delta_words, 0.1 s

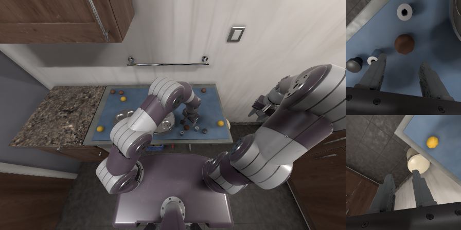R 429 514 320, 6 100 7, -75 0 66, 33. L 110 687 382, 3 100 3, -68 0 74, 58. Base. Head 0 57. Camera 1646, 0 84 54, 100 0 0

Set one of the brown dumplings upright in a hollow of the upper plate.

R right 0 tipaway 0 L left 12 up 7 near 11 tipnear 2 tipleft 2 B500500500 E501500
